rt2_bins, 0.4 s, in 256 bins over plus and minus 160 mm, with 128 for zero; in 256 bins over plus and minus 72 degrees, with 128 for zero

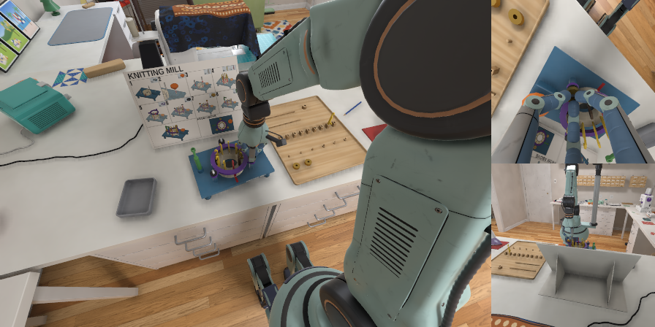R 403 57 134, -1 1 -100, -17 99 1, 7, tips 0 -13 147, 10 6 146, -9 6 146. Camera 48 189 642, 53 -16 -83, -30 -96 0

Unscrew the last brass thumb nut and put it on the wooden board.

0 127 128 128 128 128 219 236 128 129 129 128 128 128 127 128 128
